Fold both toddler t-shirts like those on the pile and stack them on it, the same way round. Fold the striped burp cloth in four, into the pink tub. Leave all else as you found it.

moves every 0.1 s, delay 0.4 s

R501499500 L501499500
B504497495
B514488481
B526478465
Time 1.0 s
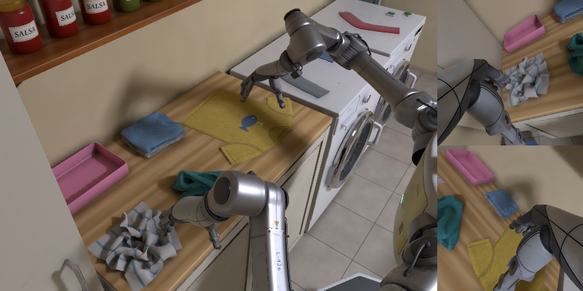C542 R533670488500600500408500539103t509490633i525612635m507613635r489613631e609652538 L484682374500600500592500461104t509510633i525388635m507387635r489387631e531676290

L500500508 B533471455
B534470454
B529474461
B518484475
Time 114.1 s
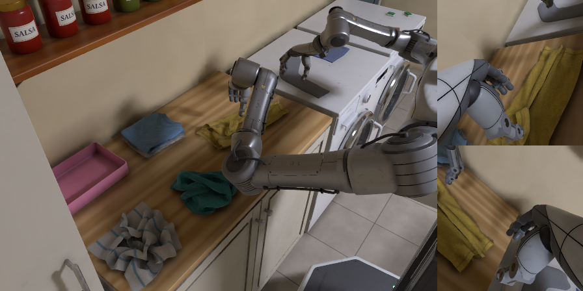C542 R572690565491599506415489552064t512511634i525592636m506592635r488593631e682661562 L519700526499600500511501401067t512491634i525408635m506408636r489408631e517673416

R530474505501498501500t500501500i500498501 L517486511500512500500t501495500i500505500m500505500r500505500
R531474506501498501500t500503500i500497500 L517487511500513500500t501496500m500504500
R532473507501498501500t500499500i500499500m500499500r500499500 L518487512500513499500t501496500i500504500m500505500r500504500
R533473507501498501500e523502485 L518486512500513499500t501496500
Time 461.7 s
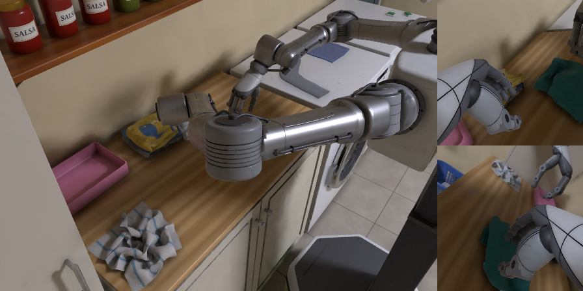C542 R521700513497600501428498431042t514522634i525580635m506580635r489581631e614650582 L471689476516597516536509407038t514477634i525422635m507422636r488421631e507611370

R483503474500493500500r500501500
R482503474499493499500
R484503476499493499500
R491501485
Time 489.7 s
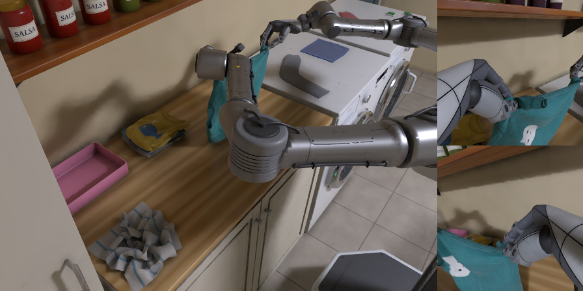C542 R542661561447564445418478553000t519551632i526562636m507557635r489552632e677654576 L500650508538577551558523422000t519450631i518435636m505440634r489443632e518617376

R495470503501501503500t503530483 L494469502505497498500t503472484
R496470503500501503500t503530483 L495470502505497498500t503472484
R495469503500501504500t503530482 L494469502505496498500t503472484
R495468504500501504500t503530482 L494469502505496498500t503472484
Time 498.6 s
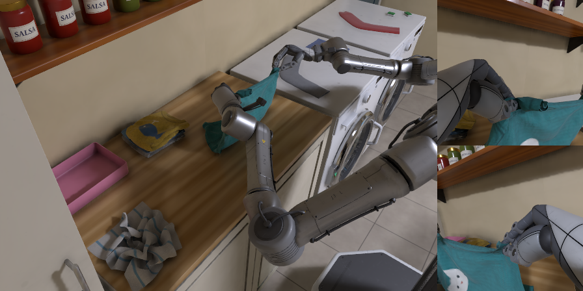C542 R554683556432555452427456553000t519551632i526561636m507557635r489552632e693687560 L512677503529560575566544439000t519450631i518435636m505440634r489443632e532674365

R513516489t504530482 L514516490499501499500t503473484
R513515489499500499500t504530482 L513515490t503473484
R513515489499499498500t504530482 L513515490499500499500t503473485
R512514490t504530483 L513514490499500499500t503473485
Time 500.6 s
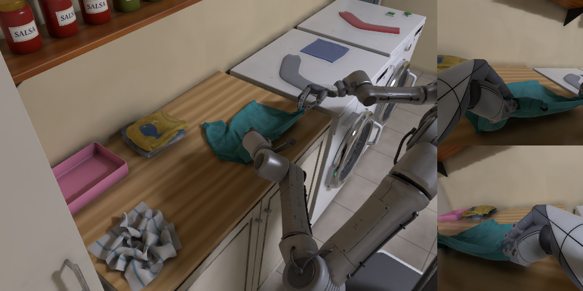C542 R579713536441559445422474556000t519551632i526562637m507557635r489552632e716700544 L536706483538564567571526435000t519450631i518435636m505440634r489443632e550686346

Rt504530483 Lt503473484
Rt504530483 Lt503473484
R500499500500501500500t504530483 Lt503473485
Rt504530483i494473488 Lt503473485
R502501498t504530483 L503502497500499501500t503473484
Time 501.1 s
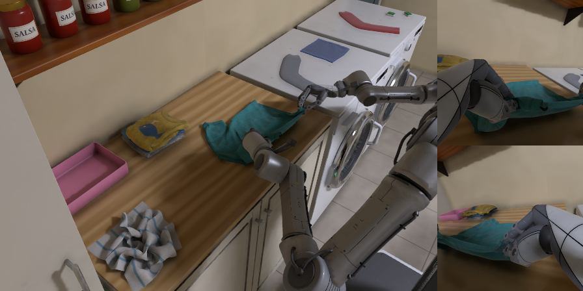C542 R579713536441559445421474556000t519551632i526562637m507557635r489552632e716700544 L537706483538564567571526434000t519450631i518435636m505440634r489443632e550686346

R505504496501500501500t504530483m499489495 L507508493501498502500t503473484
R507506494502500501500t504531482m499489494 L511511491501497503500t503473484
R507506494502500501500t504531482r500499500 L512511491501497503500t503473485
R506505494502500501500t504531482 L511511491501498503500t503473485
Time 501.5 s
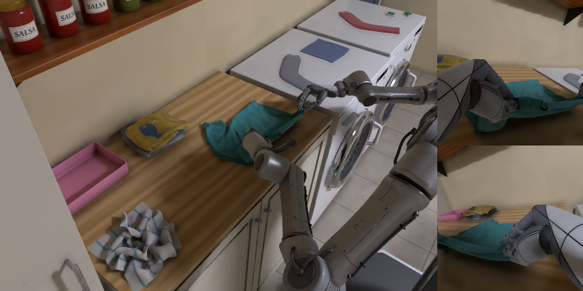C542 R579713536441559445422474557000t519551632i526562637m507557635r489552632e716700543 L536707483537565567571526435000t519450631i518435636m505440634r489443632e550686346

R505505495502500501500t504531482 L510511492501498503500t503473484
R505504495502501501500t504531482 L510510492501497503500t503473484
R505504495502501501500t504531482 L511508492502497502500t503473484
R505503495502500500500t504531482 L511507492501497503500t503473485
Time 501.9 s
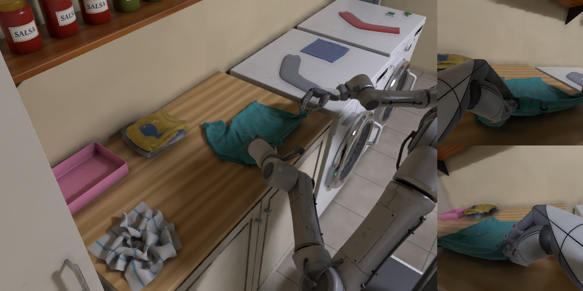C542 R581716534440560447422472556000t519550632i526561637m507557635r489552632e718702541 L540711480532565569572530438000t519450631i518435636m505440634r489443632e558693343

R505503496502500500500t504531482 L510507492500497503500t503473485
R504503496t504531482 L510506493500496503500t503473484
R504502496501500501500t504531482 L510505493500496503500t503473484
R504502496502500501500t504531482 L510505493500496503500t503473484
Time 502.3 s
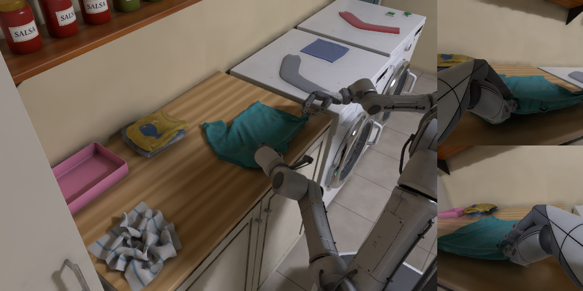C542 R583718532439561449423469556000t519550632i526561637m507557635r489551632e721704536 L544716476527565571573534441000t519450631i518435636m505440634r489443632e569699341

R504502496t504531482 L510505494500497503500t503473485
R504502497502501500500t504531482 L510504494500497503500t503473485
R503501497t504531482 L510503494499496503500t503473484r500501500
R503501497t504531482 L508502495499497503500t503473484
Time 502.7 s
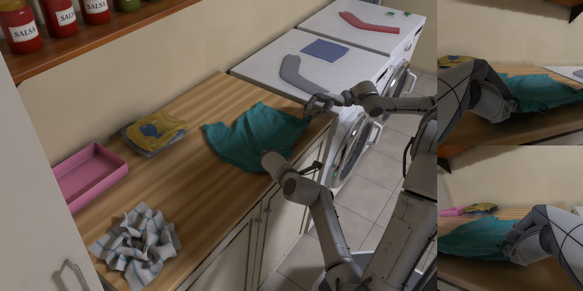C542 R585720531439562451423468555000t519550632i526561637m507557635r489551632e722705534 L548718473520566572575537445000t519450631i518435636m505440634r489443632e580705340

R502500499t504531482 Lt503473484
Rt504531482 Lt503473485
Rt504531482 Lt503473485
Rt504531482 Lt503473485
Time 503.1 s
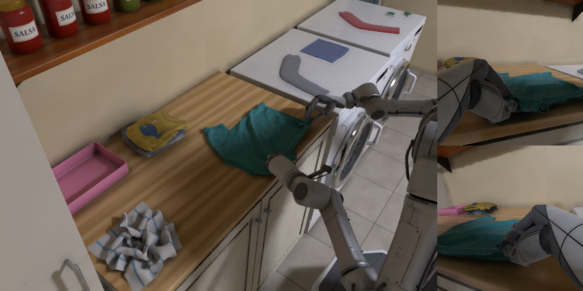C542 R586721529438563453424466555000t519550632i526561637m507557635r489551632e723707531 L552720471513568572576540449000t519450631i518435636m505440634r489443632e590709339

Rt504531482 Lt503473484
Rt504531482 Lt503473484
Rt504531482 Lt503473484
R500498499t504531482 L500497500500500499500t503473485
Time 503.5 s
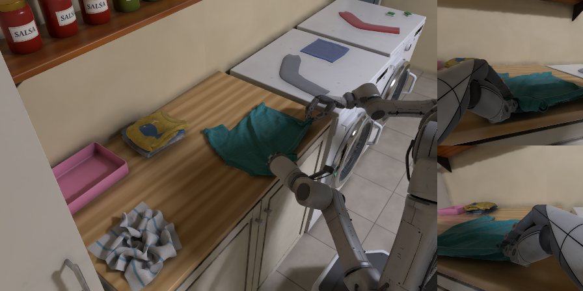C542 R586721529438563453424466555000t519550632i526561637m507557635r489551632e724707531 L552721471512568572576541449000t519450631i518435636m505440634r489444632e592710339

R500495500499500497500t504531482 L498491501498500496500t503473485e480493499
R499493500498500495500t504531482 L497486502496501494500t503473484
R499492500497500494500t504531482 L495485504495501494500t503473484
R499493500497500494500t504531482 L494486504495501494500t503473484
R499493501497501494500t504531482 L495488504495501493500t503473485
R499494501497501493500t504531482 L495490504496501493500t503473485
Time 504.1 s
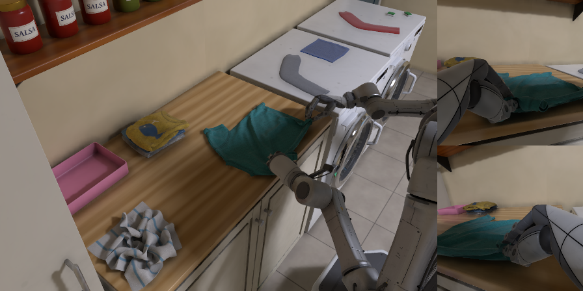C542 R586720529439564452423468555000t519550632i526561637m507557635r489551632e723706532 L552719471514568572577539449000t519450631i518435636m505440634r489444632e589709339

R498495501497500493500t504531482 L494492505496501494500t503473484
R498497502497500493500t504531482 L493494505495502494500t503473484
R497498503496500493500t504531482 L492497506494502493500t503473484
R497499503495500493500t504531482 L491498507493501492500t503473485
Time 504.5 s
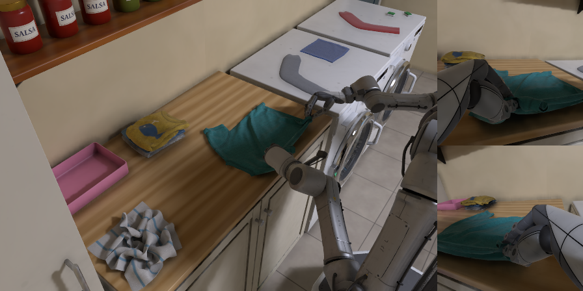C542 R585718530445567450421478557000t519550632i526561637m507557635r489551632e721704537 L549714473522572566579527445000t519450631i518435636m505440634r489444632e574703341

R496499503495501492500t504531482 L490498508493501492500t503473485
R496498504496501492500t504531482 L490499508494502492500t503473485
R495498504496500492500t504531482 L489500508494502492500t503473484
R495499504496500492500t504531482 L489499508494502492500t503473484
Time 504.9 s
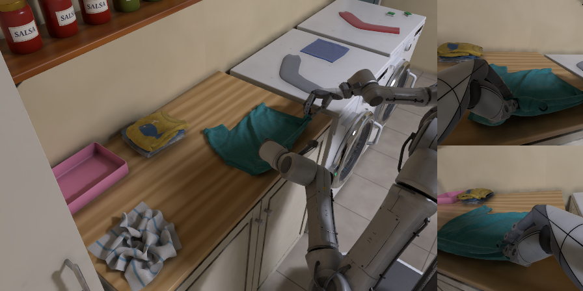C542 R584717531452569446419489558000t519550632i526561637m507557635r489551632e717701543 L547712475531573561580515442000t519450631i518435636m505440634r489444632e562697344

R495499505496501492500t504531482 L489499508493502492500t503473484
R496499505495501491500t504531482 L490500508493501492500t503473485
R496499504495501491500t504531482 L491501508493501493500t503473485e479483516
R496500503495501492500t504531482 L491502507493501493500t503473485e481484516
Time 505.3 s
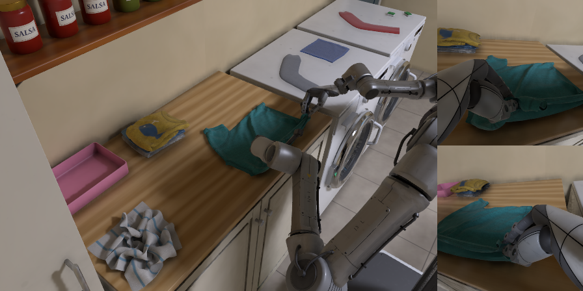C542 R583717532460571442419503559000t519550632i526562637m507557635r489551632e711697549 L542712479541574553579499439000t519450631i518435636m505440634r489444632e550689349

R496502503495500492500t504531482i494472487 L491504507493500493500t503473485e484488517
R496503504495500491500t504531482 L492507507493500494500t503473485
R496504504495501491500t504531482 L492508506493500494500t503473484
R496504503495501492500t504531482 L493509506493500494500t503473484
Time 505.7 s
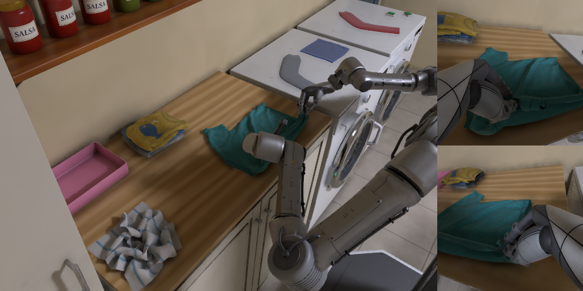C542 R580717534468571437421517559000t519551632i526562637m508556635r489551632e705693554 L538713482552573544577483438000t519450631i518435636m505440634r489444632e541682355

R496505503495501492500t504531482 L493510506493500493500t503473485
R496504503496501493500t504531482 L494510505494501494500t503473485
R498502502498500496500t504531482 L497505503496500497500t503473485
Rt504531482 Lt503473485
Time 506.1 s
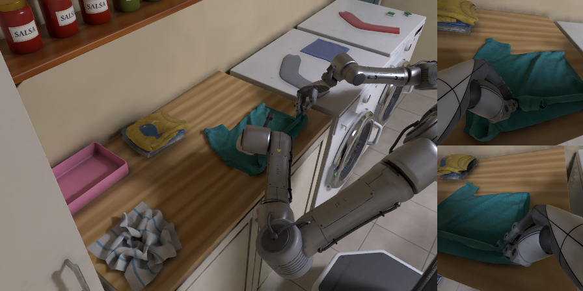C542 R579718536477569432425532558000t519551632i526562637m508556635r489551632e699690558 L534716485559572537574469440000t519450631i518435636m505440634r489444632e535678362

Rt504531482 Lt503473485
R502499499t504531482 Lt503473485
Rt504531482 Lt503473485
Rt504531482 Lt503473485
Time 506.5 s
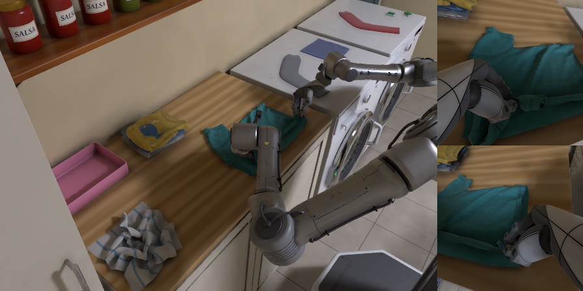C542 R577720537482567428429542556000t519551632i526562637m508556635r489551632e694688560 L532720487566569530571458443000t519450631i518435636m505440634r489444632e532676368

Rt504531482 Lt503473485
Rt504531482 Lt503473485
Rt504531482 Lt503473485
Rt504531482 Lt503473485
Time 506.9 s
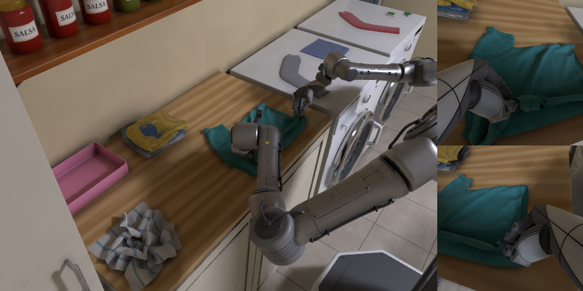C542 R577720537483567428429542556000t519551632i526562637m508556635r489551632e694688560 L532719487565569530571458444000t519450631i518435636m505440634r489444632e532676368

Rt504531482 L501500499t503473485
R500499500501500500500t503528484i494474488m498490495r499501500 L500499500500501501500t503475486i504524490m501509496r500499500
R498497501503500501500t501515493i496483493m499496497r499504500 L499497502501501503500t501487494i504518494m501505498r500498500
R496496501504500502500t499498500i498493497m499501499r500507500 L498496503502501505500t498506501i502506498m501498500r500493500
R495496502505499503500t498487502i498501498m500507500r500511500 L498497503502501506500t498513503i497499499m501496500r500492500
R495496502505499503500t498489503i498497498m500504501r500506500 L497497503502501506500t498513503m501497500r500495500
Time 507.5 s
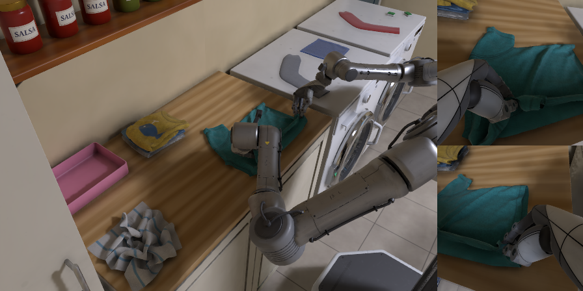C542 R577720537483567428429542556000t519551632i526562637m508556635r489551632e694688560 L532720487565569530571458444000t519450631i518435636m505440634r489444632e532676368

R496496502505499503500t498488502i499501499m500506501r500506500 L497497504502500505500t498513503i500495501m500495501r500495500
R496497502505499503500t499495500i500502500m500503500 L497497504501500505500t499506501i500496501
R495497502505499503500t499495500i500506501m500505500r500506500 L497498504501501506500t499505500i500495500m500495500r500495500
R495498502506500503500t500500499i500503501m500501500r500502500 L496499505501501506500t500500499i500498500m500498500r500498500
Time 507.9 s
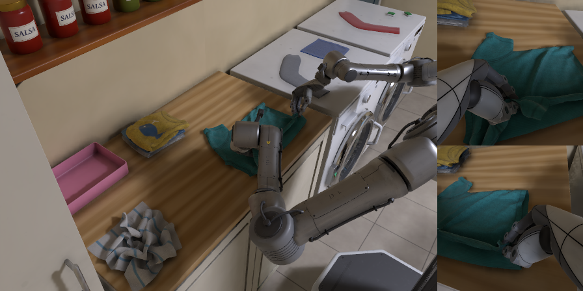C542 R575719538481571432428537558000t518546633i526561636m506559635r489558631e693688560 L531719488561573531573464442001t518456632i524438635m506438635r489438631e532676368

R496499502508500502500t500497500i500505500m500504500r500504500 L496499505501501507500t500502500i500497500m500497500r500497500
R496500502509499501500t500498500i500503500m500502500r500502500 L495499505500501509500
R495500502509499501500t499495500i500506500m500506500r500505500 L495500506499501510500t500503500i500497500m500498500r500497500
R495501503509499501500t500498500i500502500m500502500r500502500 L494501507499501509500m500498500
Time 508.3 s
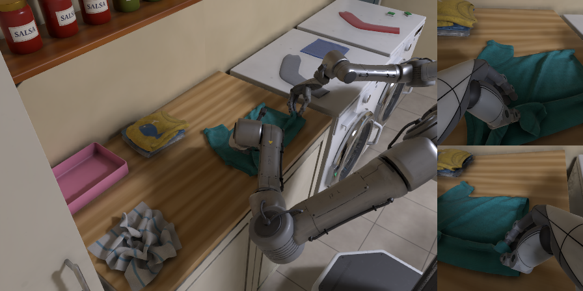C542 R573719539479575437425530559012t516536634i525563635m506565635r489565631e692688560 L529718490555577532575471440018t516467635i524433635m506432635r489432632e532677369

R496501503509499501500t499496500i500503500m500504500r500504500 L494501507499501509500t500502500r500498500
R496501502509499501500t500498500m500502500r500502500 L495501506499501509500t500502500i500498500m500498500r500498500
R495501502509499501500t500497500i500503500m500502500r500503500 L495501506500501509500
R495501502509499501500m500502500e493499500 L495500506500501509500t500502500m500498500
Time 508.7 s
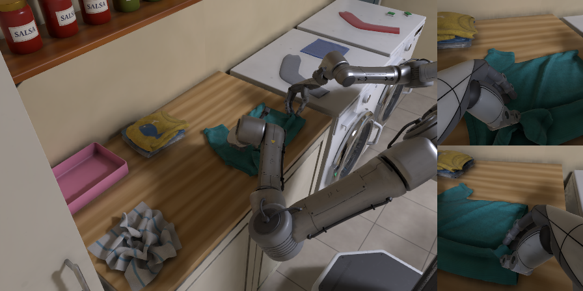C542 R571719541478581446424520562019t516533634i525569636m506569635r488569631e690689559 L526719492546583530577480439023t515469634i524430635m506430635r489429632e532678372

R496501502509499501500t500498500 L496500506499501510500m500499500r500499500
R497498502508499500500t500498500i500502500m500502500r500502500 L497499505499500509500t500502500i500498500m500498500r500498500
R497495501507500499500t500498500m500502500 L498496504498500506500
R496491501506500499500t500497500i500503500m500502500r500503500 L498491503498500504500t500502500i500497500m500498500r500498500
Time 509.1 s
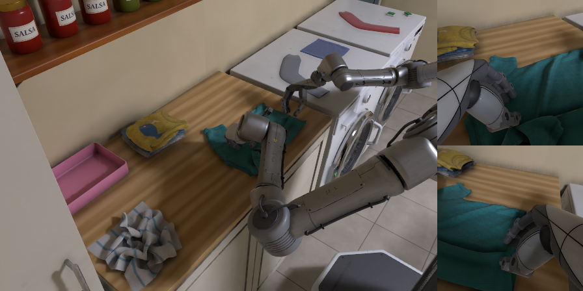C542 R568720542478588457423511563026t515530634i525572636m506572635r488573631e687690558 L522720495535589529578489438028t515471634i524427635m506427635r489427632e532680376

R496487501505500498500m500502500 L498487503498500503500
R497483501504500497500t500498500i500502500m500502500r500502500 L499484503498500503500t500502500i500498500m500498500r500498500
R497481501504500497500 L499482503497500504500
R496480501505499498500t500498500i500502500m500502500r500502500 L499481503497500504500t500503500i500498500m500498500r500497500
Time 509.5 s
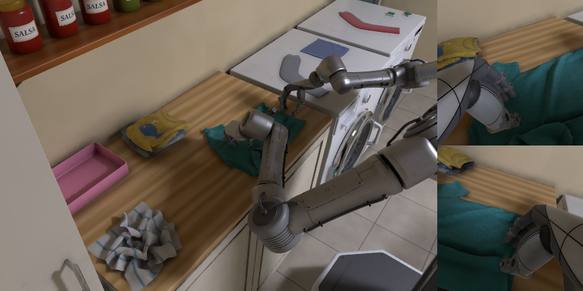C542 R566720544478592468422503563031t515527634i525574636m506574635r488575632e684689559 L520719498524593526578497438031t515473634i524426635m506425635r489425632e532680379

R496481501505499498500 L499482502498500503500m500498500
R496483502504499498500t500498500 L498483501498502503500e492486506
R496485504503497498500 L497485500498504502500
R496487507502495499500 L494486497499505502500
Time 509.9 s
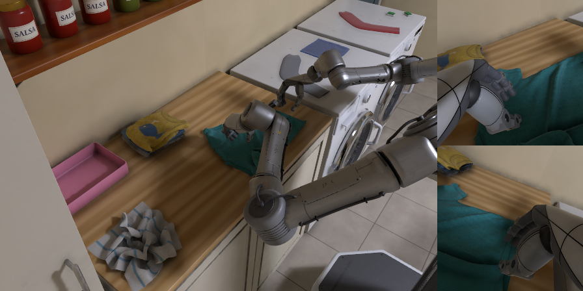C542 R565714545481595474422502563035t514525634i525577636m506577635r488577632e679685561 L519713499520595523578499438036t514475634i525423635m507423636r489423632e530677382

R496487509502494499500 L491487494499506501500
R497487510501494499500 L490487491499506501500
R497487511501494499500 L488487488499506501500
R497488513502494499500 L487488487499506501500
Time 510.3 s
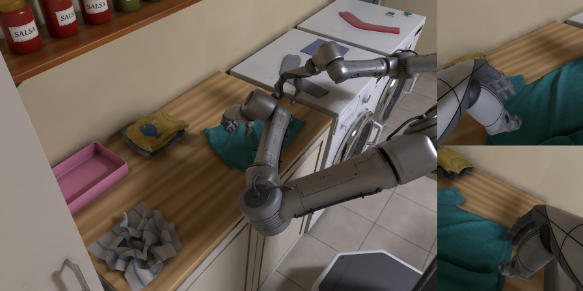C542 R563707546485597480421500561039t514523634i525578636m506578635r488579632e675680563 L517707500516597520576500436039t514477634i525422635m507421636r489420632e526672384

R497488514502494500500 L486488486499505501500
R498490512501496500500 L488490487499504501500
hold
L499498498
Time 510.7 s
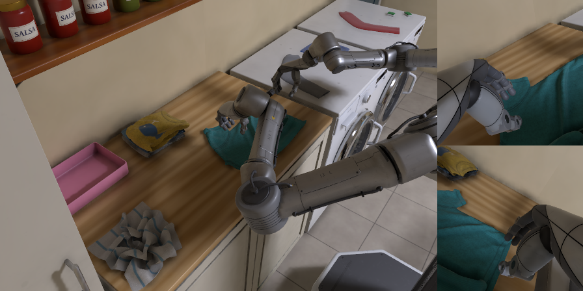C542 R561702551488597481416500554039t514523634i525578636m506578635r488579632e673674567 L513702496516597516570500429039t514477634i525422635m507421636r489420632e524665380

hold
hold
L507501497500503501500
L512503495500506502500t500499500m500501500r500501500
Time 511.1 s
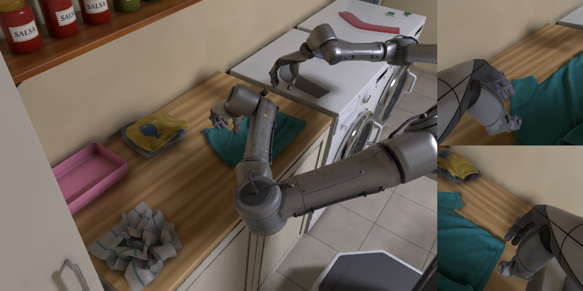C542 R559698556490598482412500548039t514523634i525578636m506578635r488579632e673670569 L508698491516598514566500425039t514477634i525422635m507421636r489420632e523660376

L514504494500507502500i500501500
L514503494500508501500
L514504494500508501500
L513504494500507501500
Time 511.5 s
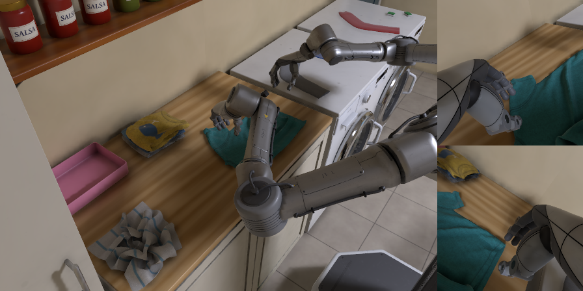C542 R559698556490598482412500548039t514523634i525578636m506578635r488579632e673670569 L509699491515598514564501423039t514477634i525422635m507421636r489420632e523660375

L513503494500507501500
L513503494501507502500m500501500r500501500
L514503495501507502500
L514504494500507501500
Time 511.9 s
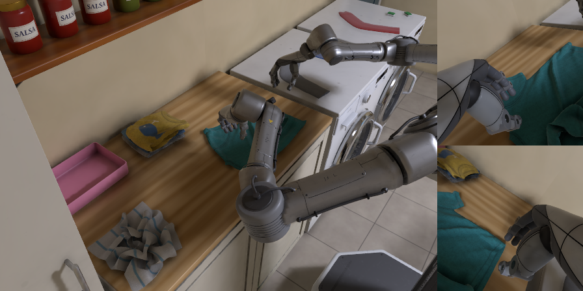C542 R559698555490598482413500548039t514523634i525578636m506578635r488579632e673670569 L515701488515598512555502416038t514476634i525422635m507422636r489421632e524660372

L514503494500508501500
L513503495500507501500t500499500i500501500r500501500
L513504494500507501500t500496500i500502500m500502500
L514504494500507501500t500499500i500501500m500501500
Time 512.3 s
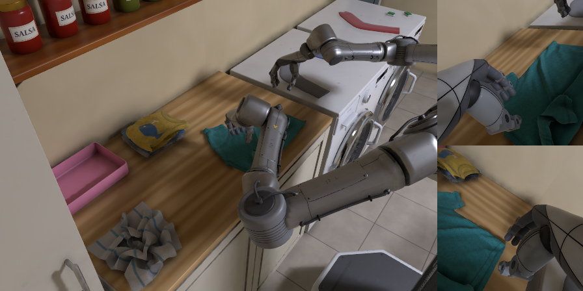C542 R559698555490598482413500548039t514523634i525578636m506578635r488579632e673670569 L520702486513598511546504411037t514476634i525422635m507423635r489422632e525660369

L514504494500507501500
L512503495500507501500m500499500
L508501497
hold
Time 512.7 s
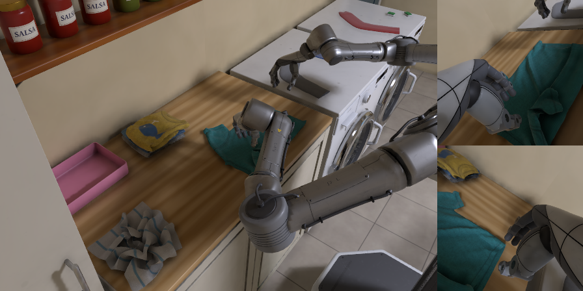C542 R559698555490598482413500548039t514523634i525578636m506578635r488579632e673670569 L525704484513599510535505407034t515474634i524424635m506424635r489423632e525660366

hold
hold
hold
L512505506500505501500e498503510
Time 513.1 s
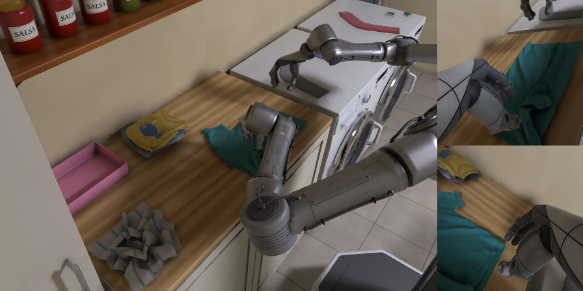C542 R559698555490598482413500548039t514523634i525578636m506578635r488579632e673670569 L529706482512599509528505404035t514475634i524424635m507424636r489423632e526660364

L523512513499509502500e498510519
L526514516499510502500e498511522
L523514514499510501500t500499500m500501500e499510520
L517512510499510501500i500501500
L512512506499509501500
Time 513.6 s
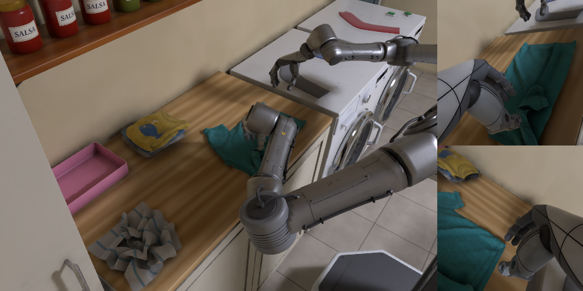C542 R559698555490598482413500548039t514523634i525578636m506578635r488579632e673670569 L532707484512599508524505403035t514475634i524424635m507423636r489423632e525660365

L507511502500506501500
L503510500
L501511499
L501511499
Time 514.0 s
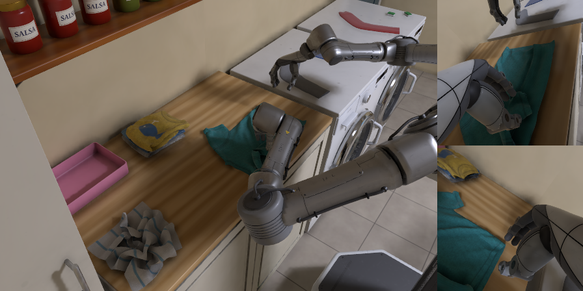C542 R559698556490598482413500548039t514523634i525578636m506578635r488579632e673670569 L541714489511599505509504400034t514474634i524424635m506424635r489423632e525664373

L501509500
L500508500
L500508500
L501507499
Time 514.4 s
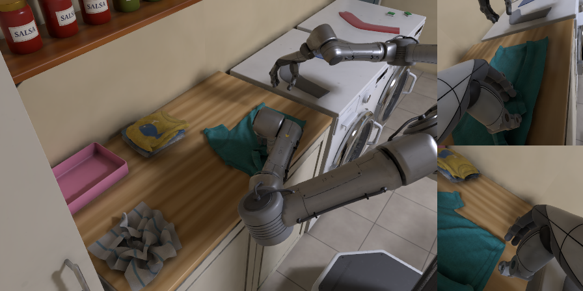C542 R559698555490598482413500548039t514523634i525578636m506578635r488579632e673670569 L541719490510599504505504400033t515474634i524425635m506424635r489423632e526667375

L502504499
hold
hold
hold
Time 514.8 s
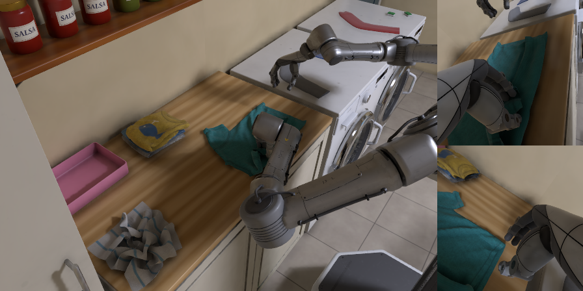C542 R559698556490598482413500548039t514523634i525578636m506578635r488579632e673670569 L541723490510599504505504400033t515474634i524425635m506424635r489423632e527669375

Lr500504500
L500499500t501492498i500504499m500503499r500507500
Lt501484496i500508498m500505498
Lt502481495i499511497m500506498
Lt501483495i499510498m500505499r500502500
Lt501484495i499510498m500506499r500503500
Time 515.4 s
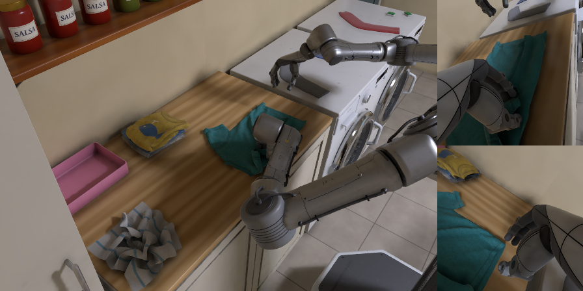C542 R559698556490598482413500548039t514523634i525578636m506578635r488579632e673670569 L542724490510599504505504400033t515474634i524425635m506424635r489424632e527670374

L501500500t500488496i499508498m500506499r500503500
Lt500490497i499508498m500506499r500504500
L501499500t499495498i500507498m500504500r500504500
Lt499497499i500506499r500504500
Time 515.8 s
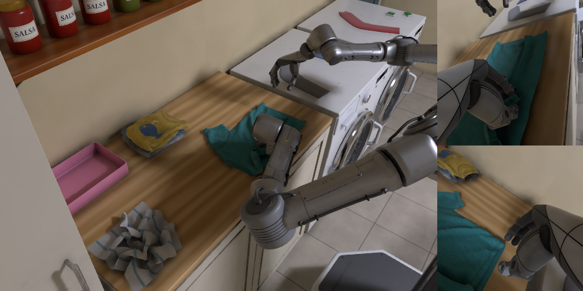C542 R559698556490598482413500548039t514523634i525578636m506578635r488579632e673670569 L541724490510599504505504400006t518455629i524436633m506431633r489430632e527670375

L501499500t499498500r500504500
Lt499496499i499506499
L501499500t500491497i499508498m500504499r500502500
Lt500487495i499510497m500505499r500502500
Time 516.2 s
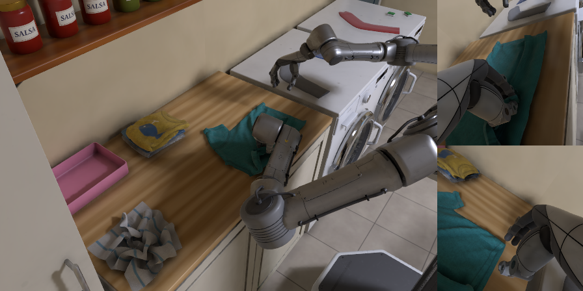C542 R559698556490598482413500548039t514523634i525578636m506578635r488579632e673670569 L541724490510599504505504400000t518452630i524437634m507435634r489435632e527670375

Lt502478489i498515493m499508497
Lt502476488i498517493m499509497r500502500
Lt503474486i497518492m499509496
Lt503474486m500509496
Lt503473486i497519492m500510496r500502500
Lt503473486m500509496
Lt503473486i498520491m500510496
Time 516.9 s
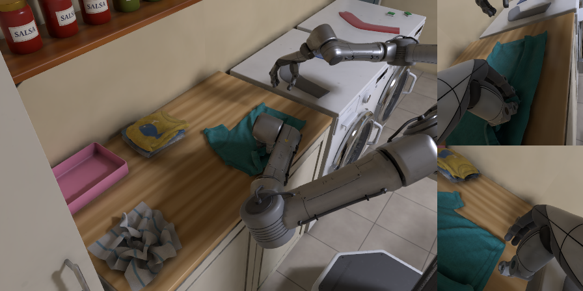C542 R559698556490598482413500548039t514523634i525578636m506578635r488579632e673670569 L541724490510599504505504400000t518453631i525439634m506439634r489440632e527670375

Lt503473485i496520491r500502499
Lt503473485m500511495
L500499500500499500500t503472485i495520491
L499495501499497499500t503472485r500501500
